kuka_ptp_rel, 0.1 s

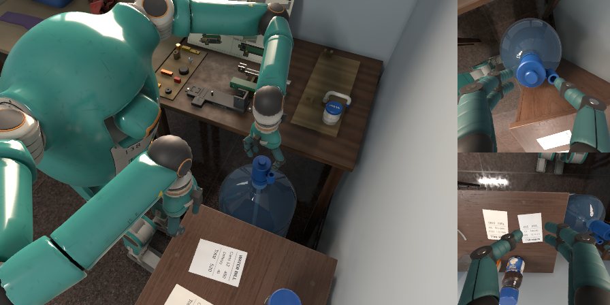R joints 101 68 -66 125 101 -91 -19, 385 -153 272, 0 0 -100, -16 99 0, 35, tips 0 -27 145, 12 25 147, -12 25 147. L joints 83 58 -66 114 -100 88 57, 441 152 149, 3 0 -100, 96 -27 3, 66, tips 0 43 146, 12 -41 146, -12 -41 146. Torso joints 444. Base. Camera 620 -383 963, -28 51 -82, 88 48 0

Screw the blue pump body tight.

R: GRIP(35.0)
L: PTP_REL {A1 -1.22, A2 -0.24, A3 0.21, A4 -0.56, A5 -0.69, A6 -0.61, A7 6.18}
L: GRIP(66.5)
